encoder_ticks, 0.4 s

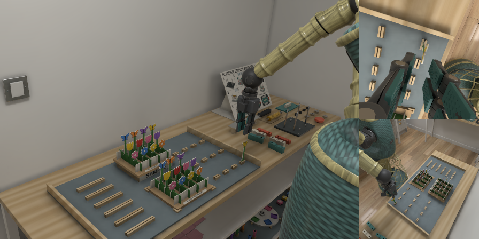R joints 167 35 -17 121 -43 -42 107, 549 -505 196, 1 1 -100, -99 17 -1, 24. Torso joints 614. Base. Camera 53 749 833, 50 -75 -42, -82 -57 5
3943,2444,1858,3421,1562,1570,3261,24,614,0,0,2048

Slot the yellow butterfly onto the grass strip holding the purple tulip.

3914,2460,1826,3423,1530,1616,3257,24,614,0,0,2048
